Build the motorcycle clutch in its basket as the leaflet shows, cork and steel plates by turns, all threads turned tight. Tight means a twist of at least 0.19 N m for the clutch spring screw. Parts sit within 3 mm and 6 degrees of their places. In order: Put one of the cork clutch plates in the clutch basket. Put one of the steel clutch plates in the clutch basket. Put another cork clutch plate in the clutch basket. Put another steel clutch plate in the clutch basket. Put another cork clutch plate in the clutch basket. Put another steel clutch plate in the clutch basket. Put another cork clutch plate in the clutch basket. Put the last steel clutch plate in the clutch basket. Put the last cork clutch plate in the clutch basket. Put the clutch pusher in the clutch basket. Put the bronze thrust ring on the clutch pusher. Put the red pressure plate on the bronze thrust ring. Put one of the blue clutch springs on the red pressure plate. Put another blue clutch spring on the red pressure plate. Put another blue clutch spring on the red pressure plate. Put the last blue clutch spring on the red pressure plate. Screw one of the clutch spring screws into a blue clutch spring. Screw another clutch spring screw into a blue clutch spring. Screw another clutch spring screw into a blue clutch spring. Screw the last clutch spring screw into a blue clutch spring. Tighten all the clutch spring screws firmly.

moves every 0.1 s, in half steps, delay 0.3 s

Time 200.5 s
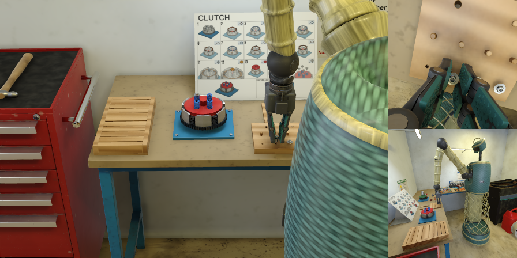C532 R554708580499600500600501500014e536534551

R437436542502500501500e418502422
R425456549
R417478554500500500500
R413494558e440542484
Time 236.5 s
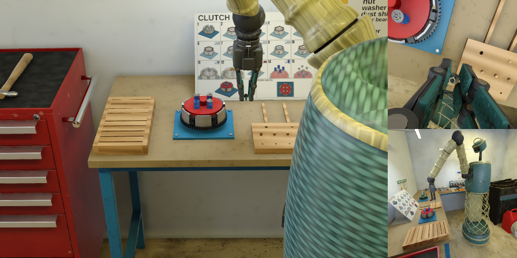C532 R529683597500600501600500500014e503533523

R410498537e460542489
R418500532499500502500e468536494
R439510524
R463522517
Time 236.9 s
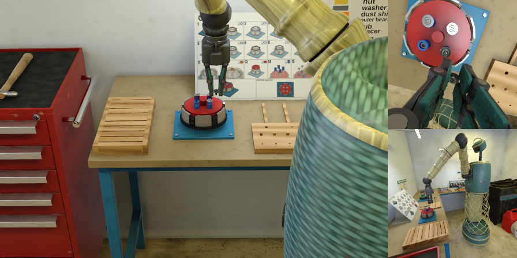C532 R507683606500600500600500500014e492543519

R483532507
R496534501500500500500
R500520500
hold
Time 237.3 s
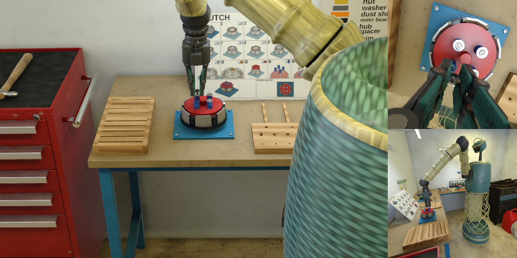C532 R495687611500600500600500500014e486550519

hold
hold
R500500500
R500502500
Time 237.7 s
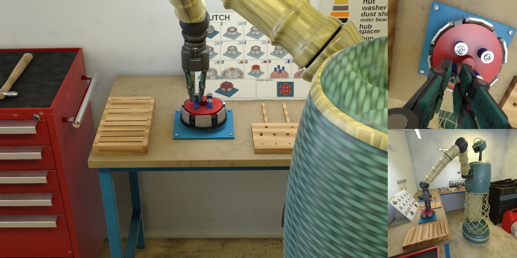C532 R495691611500600500600500500014e486553521

R500504500
R501504498
R501502498
R501502498
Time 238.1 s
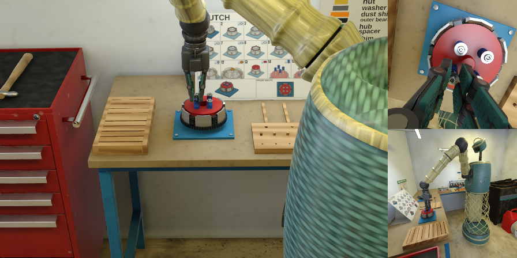C532 R495691611500600500600500500014e486553521

R501504498
R500504500
hold
R501502498
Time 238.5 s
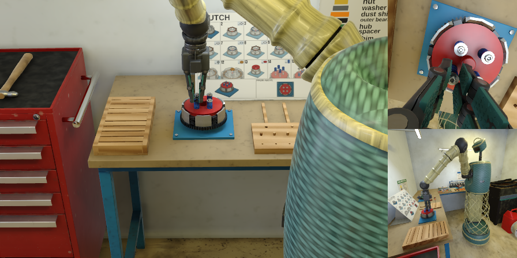C532 R495692611500600500600500500014e486553522

hold
hold
R501500498
R501502498
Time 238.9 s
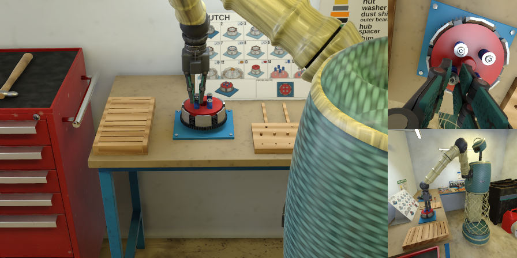C532 R495693611500600500600500500014e486554522

hold
R501502498
hold
R499500497500500500510
R499500497500500500507
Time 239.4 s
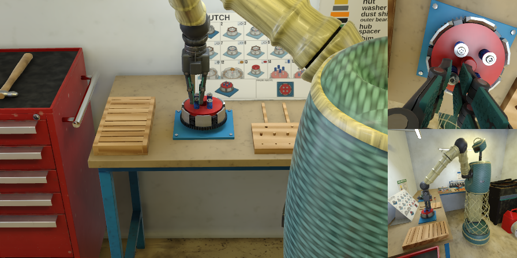C532 R495693611500600500600500500014e486554522

hold
R500498500
hold
R496502501
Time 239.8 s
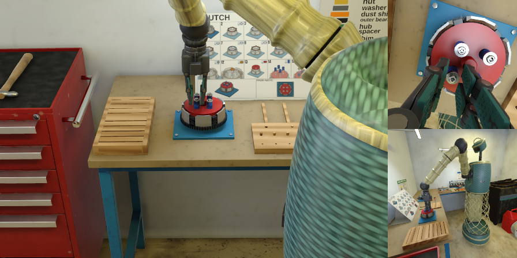C532 R495693611500600500600500499021e485554522

R491504495e491508495
R493502477e491498482
R497500459e494486475
R499498458
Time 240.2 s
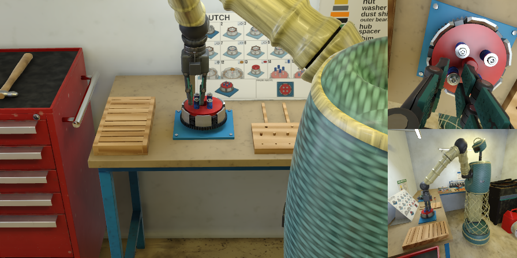C532 R494694611500600500600500499021e485555522

R504498470
R508498494
R512500515
R508500532
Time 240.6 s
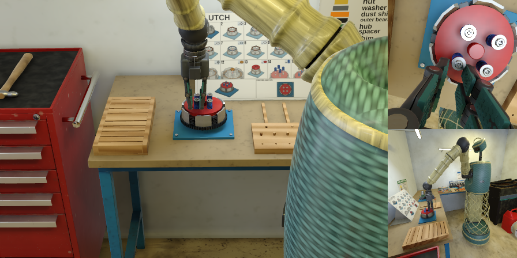C532 R495694604500600500600500500021e484553518

R506500544
R504500550e503524530
R504500550e501526528
R501500540e501520522
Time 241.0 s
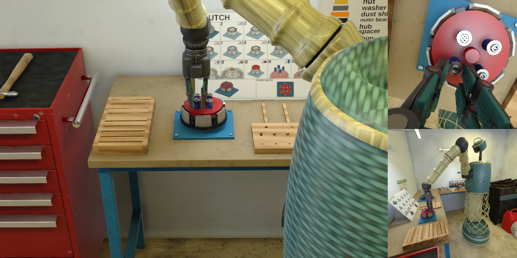C532 R496694608500600500600500500022e485553520

R496500524
R492498504
R489498484
R490498465
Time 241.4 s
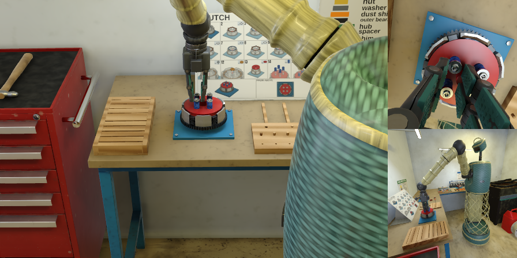C532 R496694618500600499600500500021e486557526

R493498451
R495498446
R496496448e494482468
R499496458e496486475
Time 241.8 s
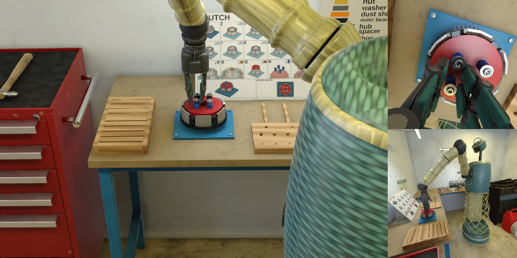C532 R495694614500600500600500499022e485557525

R503498472e501488485
R508498494e506494502
R512500515e506502515
R508500532e507510523
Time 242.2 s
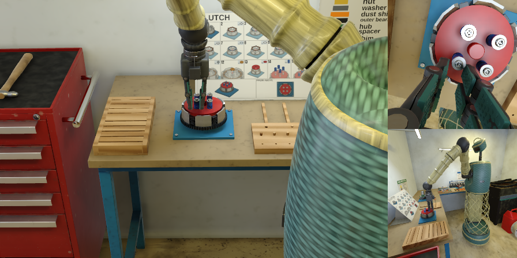C532 R495694604500600500600500499021e484553518

R506500544e505518529
R504500550e504522531
R506500551e504522531
R503500541
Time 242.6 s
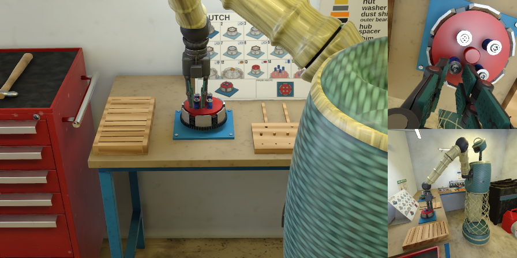C532 R496694608500600500600500500022e485553520

R496500524
R491500503
R489498484
R490498465
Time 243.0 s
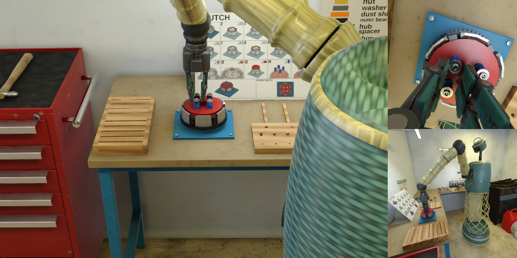C532 R496694618500600499600500500021e486557527

R493498451
R495496446e492480466
R496496448e492482466
R499498458
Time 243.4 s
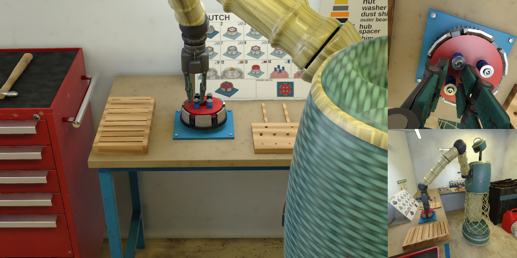C532 R495694614500600500600500499022e485557525

R504498470
hold
hold
R500500500
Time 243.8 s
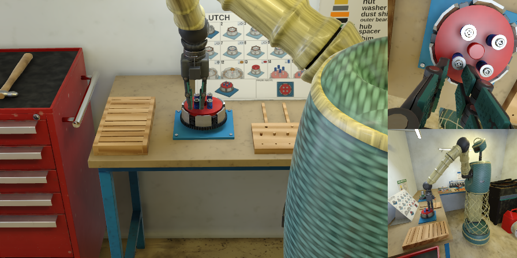C532 R495694604500600500600500499021e484553518

hold
R501498498
hold
R503498503
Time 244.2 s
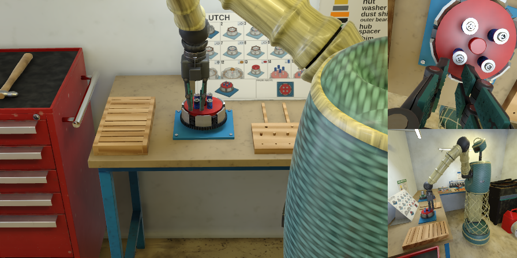C532 R495694603500600500600500500021e484552517

R506500513
R508500526
R506500540
R505500548
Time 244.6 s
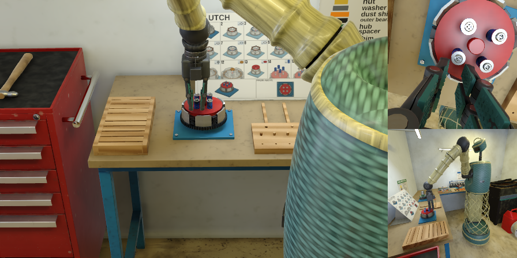C532 R495694604500600500600500500021e484552518

R504500550e503524528
R502500545e501524523
R497500533e499518516
R494500513e496510505
